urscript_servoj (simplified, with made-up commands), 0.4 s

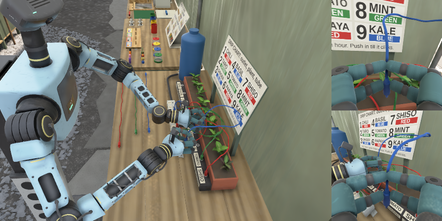R joints 11 33 -30 110 52 -18 76, 557 -62 232, 74 66 -13, 66 -75 -5, 0, tips 19 -6 108, 19 7 109, -19 12 108, -19 -12 108. L joints 52 27 -84 83 138 49 23, 664 65 190, 98 -17 -6, -17 -98 10, 0, tips 19 6 108, 19 -7 108, -19 -12 108, -19 12 108. Torso joints 789. Base. Camera 375 -743 926, 9 77 -63, 100 -9 3
right: servoj([0.1838, 0.5810, -0.5243, 1.9255, 0.9021, -0.3226, 1.3225])
right: rq_move(255)
right: set_thumb([0.019, -0.006, 0.108])
right: set_index([0.019, 0.007, 0.109])
right: set_middle([-0.019, 0.012, 0.108])
right: set_ring([-0.019, -0.012, 0.108])
left: servoj([0.9070, 0.4740, -1.4725, 1.4417, 2.4111, 0.8554, 0.4095])
left: rq_move(255)
left: set_thumb([0.019, 0.006, 0.108])
left: set_index([0.019, -0.007, 0.108])
left: set_middle([-0.019, -0.012, 0.108])
left: set_ring([-0.019, 0.012, 0.108])
set_torso([0.789])
set_base([0.000, 0.000, 0.0000])

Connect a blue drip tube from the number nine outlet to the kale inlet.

right: servoj([0.2099, 0.6629, -0.8178, 1.7465, 0.9380, 0.1669, 1.2166])
right: set_thumb([0.019, -0.001, 0.106])
right: set_index([0.019, 0.000, 0.104])
right: set_middle([-0.019, 0.004, 0.104])
right: set_ring([-0.019, -0.005, 0.103])
left: servoj([0.7946, 0.1789, -1.5355, 1.0322, 2.2400, 1.1034, 0.5213])
left: set_thumb([0.019, 0.002, 0.105])
left: set_index([0.019, 0.001, 0.103])
left: set_middle([-0.019, -0.004, 0.104])
left: set_ring([-0.019, 0.005, 0.104])
set_base([0.000, 0.000, 0.0001])
